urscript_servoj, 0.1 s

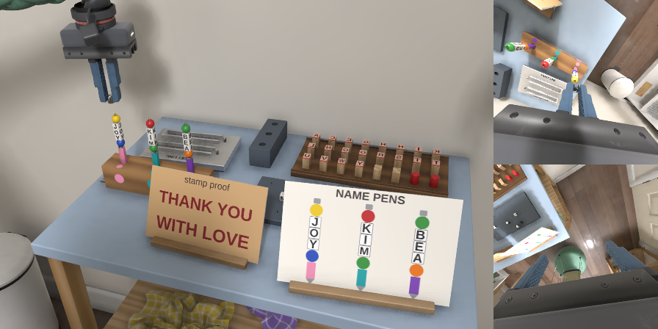R joints 121 50 -96 103 -67 102 -125, 718 -254 328, 0 0 -100, 0 -100 0, 110. L joints 130 65 -122 106 -73 91 64, 712 454 191, 0 0 -100, -47 88 0, 12. Torso joints 485. Camera 154 -184 553, 71 46 -54, 52 -85 -3
servoj([2.1046, 0.8669, -1.6829, 1.7960, -1.1717, 1.7781, -2.1902]) # right
rq_move(0) # right
servoj([2.2769, 1.1342, -2.1301, 1.8446, -1.2789, 1.5832, 1.1194]) # left
rq_move(228) # left
set_torso([0.485])

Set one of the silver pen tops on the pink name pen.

servoj([2.2666, 1.1362, -2.1313, 1.8483, -1.2863, 1.5735, 1.1210]) # left
rq_move(254) # left
